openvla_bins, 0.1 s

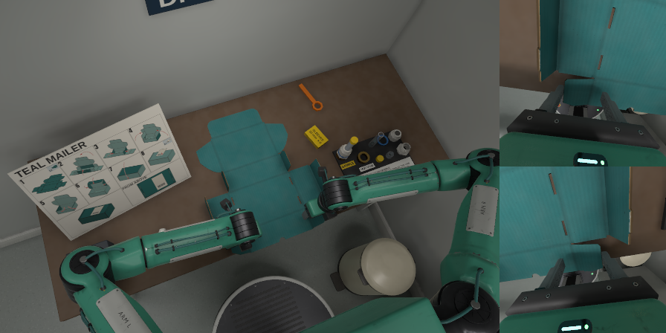R 218 148 1163, -10 35 93, 93 -30 21, 74. L -29 228 1114, -6 34 94, 93 -31 18, 73. Base. Camera 1163, 8 -34 -94

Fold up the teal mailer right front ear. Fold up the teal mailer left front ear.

133 127 134 128 129 128 167 122 132 131 128 128 128 166 128 128 128
